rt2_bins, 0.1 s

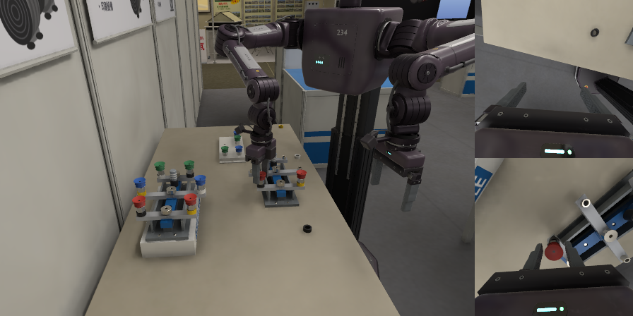R 473 -5 94, 0 0 -100, -98 -20 0, 45. L 436 383 190, 0 0 -100, -52 -86 0, 110. Base. Camera 1149 624 609, -61 -66 -44, -73 68 -2

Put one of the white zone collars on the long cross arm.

0 128 128 130 128 128 128 151 128 128 128 128 128 128 0 128 128 128
